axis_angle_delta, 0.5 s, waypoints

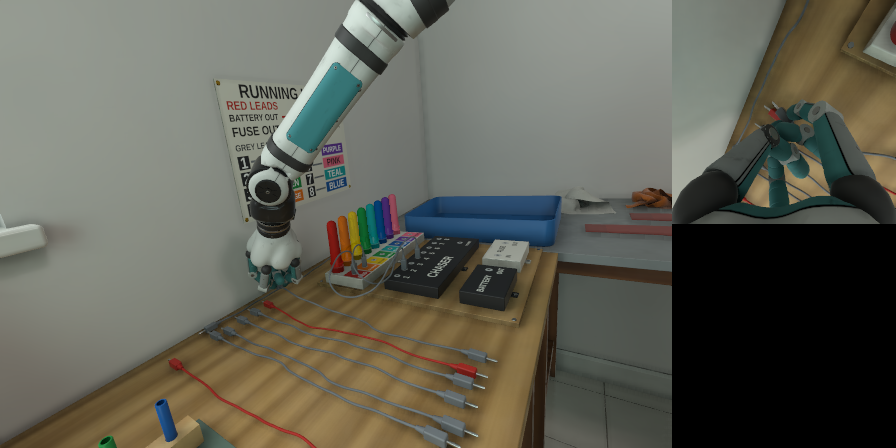R 801 82 51, 39 -20 -90, -78 45 -44, 18, tips 0 29 99, 17 -4 146, 6 -9 116, -5 -10 115, -6 0 140. Base. Camera 308 489 319, 59 -77 -24, -80 -58 -13

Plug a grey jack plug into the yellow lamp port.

position: -7.6 1.9 5.6; rotation: 0.38 0.36 -0.85 47.7; gripper: 1.9; thumb: 0.0 -0.1 0.1; index: -0.8 0.1 -0.3; middle: -1.1 -0.2 -1.0; ring: 1.1 -0.1 -1.0; little: 0.8 0.0 -0.5
